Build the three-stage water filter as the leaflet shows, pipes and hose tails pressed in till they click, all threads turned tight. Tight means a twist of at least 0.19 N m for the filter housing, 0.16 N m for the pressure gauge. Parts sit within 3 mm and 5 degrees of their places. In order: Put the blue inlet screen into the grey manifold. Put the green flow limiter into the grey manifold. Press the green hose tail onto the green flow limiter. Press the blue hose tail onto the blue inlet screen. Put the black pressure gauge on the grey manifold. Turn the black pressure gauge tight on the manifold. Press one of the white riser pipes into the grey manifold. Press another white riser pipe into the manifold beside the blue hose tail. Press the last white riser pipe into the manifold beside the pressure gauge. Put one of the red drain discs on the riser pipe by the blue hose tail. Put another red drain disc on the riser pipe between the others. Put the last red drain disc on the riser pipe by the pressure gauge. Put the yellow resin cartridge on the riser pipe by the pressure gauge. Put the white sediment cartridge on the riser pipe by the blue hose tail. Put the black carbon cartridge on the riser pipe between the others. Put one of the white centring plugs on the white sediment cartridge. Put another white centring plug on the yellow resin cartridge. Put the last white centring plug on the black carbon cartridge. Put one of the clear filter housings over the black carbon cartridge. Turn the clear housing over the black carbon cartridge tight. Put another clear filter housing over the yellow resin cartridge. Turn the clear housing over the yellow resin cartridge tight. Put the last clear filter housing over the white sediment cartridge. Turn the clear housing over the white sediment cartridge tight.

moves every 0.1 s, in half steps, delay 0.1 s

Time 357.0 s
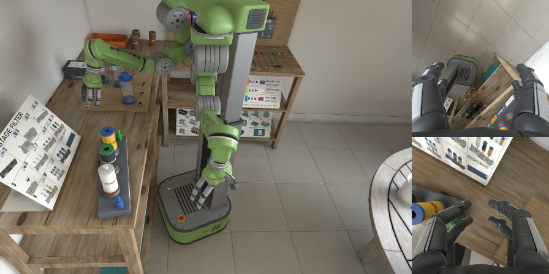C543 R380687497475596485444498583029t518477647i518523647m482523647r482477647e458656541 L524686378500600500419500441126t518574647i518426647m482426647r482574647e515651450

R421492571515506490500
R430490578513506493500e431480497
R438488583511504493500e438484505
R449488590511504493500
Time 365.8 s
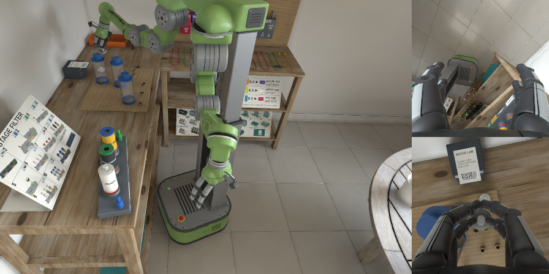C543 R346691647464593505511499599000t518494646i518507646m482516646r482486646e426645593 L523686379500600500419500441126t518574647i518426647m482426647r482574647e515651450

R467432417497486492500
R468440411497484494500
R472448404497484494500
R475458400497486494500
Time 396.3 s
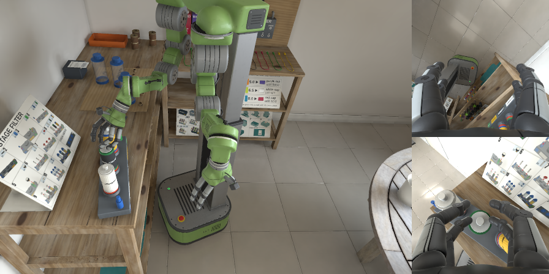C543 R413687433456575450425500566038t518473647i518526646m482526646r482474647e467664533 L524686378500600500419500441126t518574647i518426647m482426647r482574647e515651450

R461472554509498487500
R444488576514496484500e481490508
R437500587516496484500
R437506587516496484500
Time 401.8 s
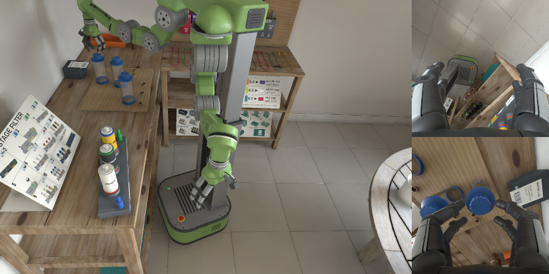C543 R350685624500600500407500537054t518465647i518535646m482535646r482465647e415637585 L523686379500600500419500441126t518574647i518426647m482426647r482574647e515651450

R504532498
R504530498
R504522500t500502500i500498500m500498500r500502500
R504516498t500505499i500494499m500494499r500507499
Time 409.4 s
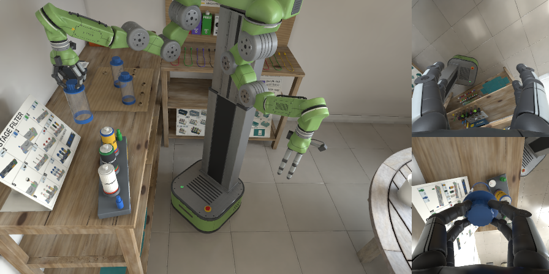C543 R382649471501600500600499509027t519479645i518521646m482523645r482477646e438615517 L600686418500600500448500415126t518574647i518426647m482426647r482574647e565651481

R554480418499424502500i502482494m501480493r501522492
R559480422499424502500i502482493m502480493r501522492
R562480425498424499500i502482493m502480493r502522492
R564480427498424499500i502482493m502480493r502522492
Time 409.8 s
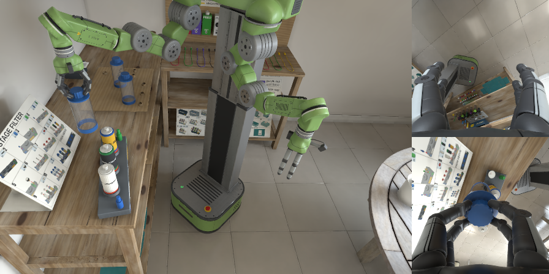C543 R393646455500600500583500556027t519479645i518521646m482523645r482477646e441612509 L600686418500600500448500415126t518574647i518426647m482426647r482574647e565651481

R565480432498424499500i502483494m502480493r502522492
R565482438500428500500i502483494m502480493r502522492
R562486446500434500500i502483494m502480493r502522492
R553492457498446499500i502483494m502480493r502522492
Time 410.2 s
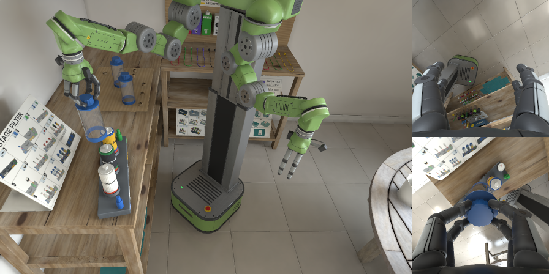C543 R407643440500600501540499592027t519479645i518521646m482523645r482477646e447608500 L600686418500600500448500415126t518574647i518426647m482426647r482574647e565651481

R541498468498458499500i502483494m502480493r502522492
R524506482498474499500i502483494m502480493r502522492
R512508495498488499500i502483494m502480493r502522492
R504508501i502483494m502480493r502522492
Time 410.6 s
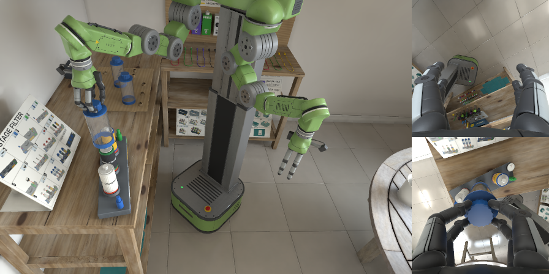C543 R415643433500600500513499599027t519479645i518521646m482523645r482477646e451608496 L600686418500600500448500415126t518574647i518426647m482426647r482574647e565651481

R501506504500498500500i502483494m502480493r502522492
R501502504i502483494m502480493r502522492
R501500504i502483494m502480493r502522492
R501500502i502483494m502480493r502522492
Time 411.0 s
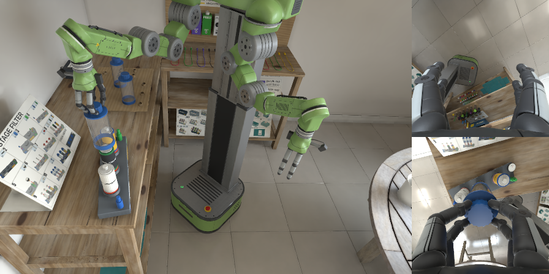C543 R415645433501600501512499599027t519479645i518521646m482523645r482477646e451610496 L600686418500600500448500415126t518574647i518426647m482426647r482574647e565651481

R501500504i502483494m502480493r502522492
Ri502483494m502480493r502522492
R501498504i502483494m502480493r502522492
R501498504i502483494m502480493r502522492
R501498504i502483494m502480493r502522492
R501498504i502483494m502480493r502522492
Ri502483494m502480493r502522492
Ri502483494m502480493r502522492
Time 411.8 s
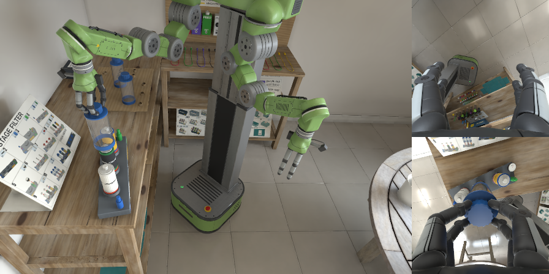C543 R415646433501600501512499599027t519479645i518521646m482523645r482477646e451611496 L600686418500600500448500415126t518574647i518426647m482426647r482574647e565651481

Ri502483494m502480493r502522492
Ri502483494m502480493r502522492
Ri502483494m502480493r502522492
R500498506i502483494m502480493r502522492
R498498508i502483494m502480493r502522492
Ri502483494m502480493r502522492
Ri502483494m502480493r502522492
Ri502483494m502480493r502522492
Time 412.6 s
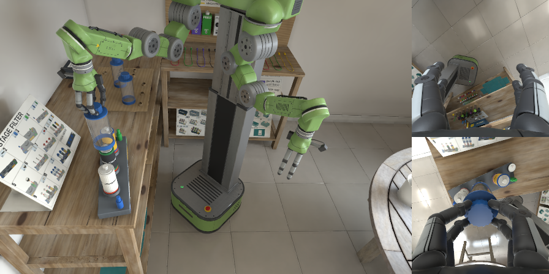C543 R415646434501600501512499599027t519479645i518521646m482523645r482477646e451611496 L600686418500600500448500415126t518574647i518426647m482426647r482574647e565651481

Ri502483494m502480493r502522492
R503498505i502483494m502480493r502522492
R505502506498500501500i502483494m502480493r502522492
R505504504i502483494m502480493r502522492
R503504503i502483494m502480493r502522492
R503506503i502483494m502480493r502522492
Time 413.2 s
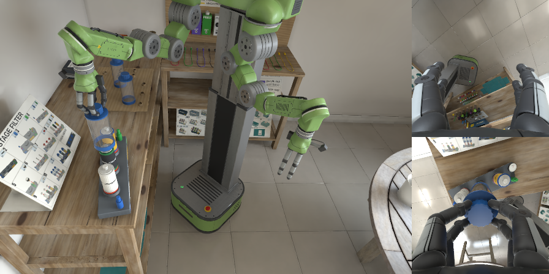C543 R415647434500600500512500599027t519479645i518521646m482523645r482477646e452612496 L600686418500600500448500415126t518574647i518426647m482426647r482574647e565651481

R501512504i502483494m502480493r502522492
R501516504i502483494m502480493r502522492
R501524504i502483494m502480493r502522492
R501534504i502483494m502480493r502522492
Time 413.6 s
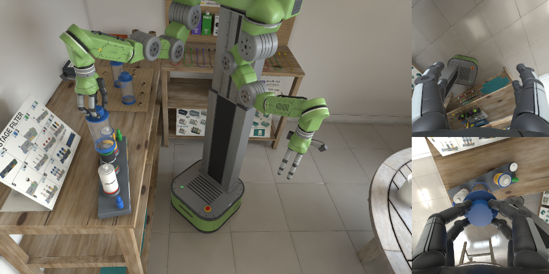C543 R416650434500600500512500599027t519479645i518521646m482523645r482477646e452617497 L600686418500600500448500415126t518574647i518426647m482426647r482574647e565651481

R501548504i502483494m502480493r502522492
R501560504i502483494m502480493r502522492
R501568504i502482494m502480493r502522492
R501570504i502482494m502480493r502522492
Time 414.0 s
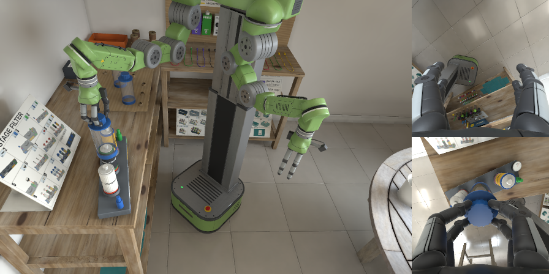C543 R416661434500600500512500599027t519479645i518521646m482523645r482477646e452624497 L600686418500600500448500415126t518574647i518426647m482426647r482574647e565651481

R501568504i502483494m502480493r502522492
R501558504i502482493m502480493r502522492
R501546502i502482493m502480493r502522492
R501534502i502482493m502480493r502522492
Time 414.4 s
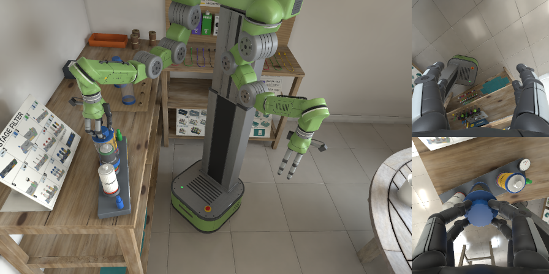C543 R416676434500600500512500599027t519479645i518521646m482523645r482477646e453636498 L600686418500600500448500415126t518574647i518426647m482426647r482574647e565651481

R501524504i502483494m502480493r502522492
R501518504i502483494m502480493r502522492
R501514504i502483494m502480493r502522492
R501508502i502482494m502480493r502522492
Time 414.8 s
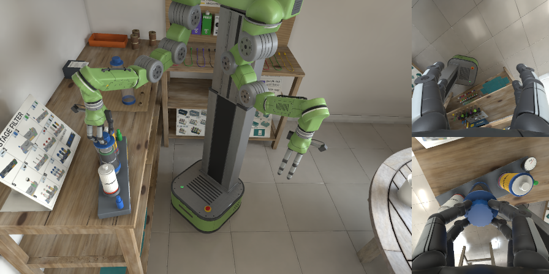C543 R416682434500600500512500599027t519479645i518521646m482523645r482477646e453641498 L600686418500600500448500415126t518574647i518426647m482426647r482574647e565651481

R501506502i502482494m502480493r502522492
R501502504i502483494m502480493r502522492
R501504504i502483494m502480493r502522492
R499502502i502482493m502480493r502522492
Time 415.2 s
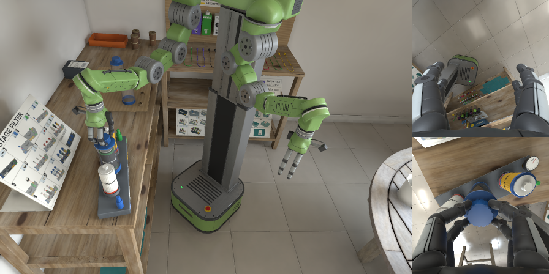C543 R416684434500600500512500599027t519479645i518521646m482523646r482477646e453642499 L600686418500600500448500415126t518574647i518426647m482426647r482574647e565651481

Ri502482493m502481493r502522492
Ri502482493m502481493r502522492
R501500502500508500500t499516494i502476490m502474489r502528488
R501500502500530500500t499521491i502469485m502467484r502536482
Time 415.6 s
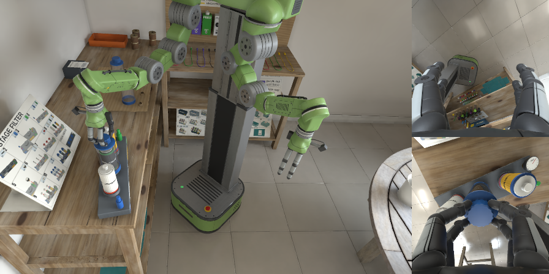C543 R415684434500600500513500599027t519479645i518521645m482523645r482477646e453642499 L600686418500600500448500415126t518574647i518426647m482426647r482574647e565651481

R501500502500556500500t499522490i502468484m502466483r502536482
R501498504500580500500i502468484m502466483r502536482
R501498504500598500500i502468485m502466484r502535483
R501498504500606500500i502468485m502466484r502535483
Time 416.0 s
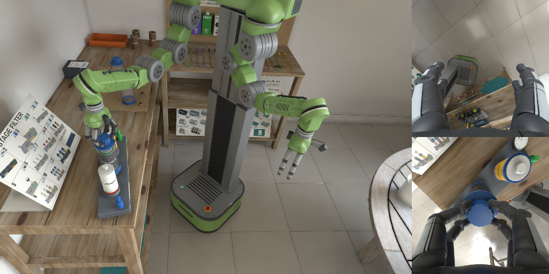C543 R416685434500600500557500582025t518480645i518521645m482522645r482477645e453640499 L600686418500600500448500415126t518574647i518426647m482426647r482574647e565651481

R501498504500606500500i502468484m502466483r502535482
R501498504500606500500i502468484m502466483r502536482
R501498502500606500500i502468484m502466483r502535482
R501498502500606500500i502468484m502466483r502535482e501486498
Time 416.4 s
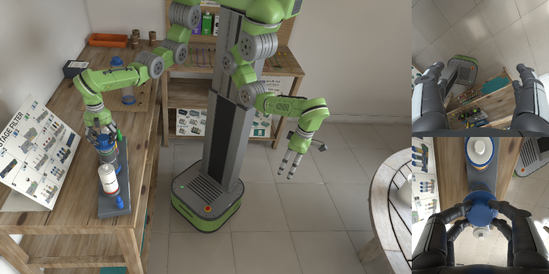C543 R416685434500600500600500505025t518480645i518521645m482522645r482477645e454635500 L600686418500600500448500415126t518574647i518426647m482426647r482574647e565651481

R503498503500604500500i502468484m502466483r502535482
R501498502500606500500i502468484m502466483r502535482
R501498502500606500500i502468485m502466484r502535483
R501498502500606500500t499521491i502468485m502466484r502535483
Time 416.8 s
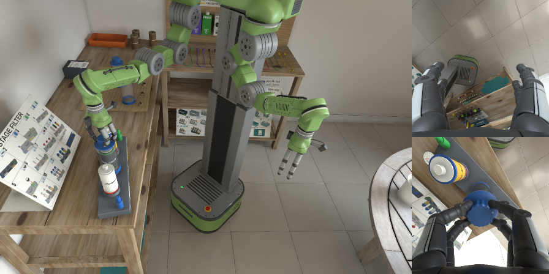C543 R416685434500600500580500439025t518480645i518521645m482522645r482477645e454633500 L600686418500600500448500415126t518574647i518426647m482426647r482574647e565651481

R501498502500606500500i502468485m502466484r502535483e499490498
R501498502500604500500i502468485m502466484r502535483e499500498
R501498502500604500500i502468485m502466484r502535483e499502498
R501498502500606500500i502468485m502466484r502535483
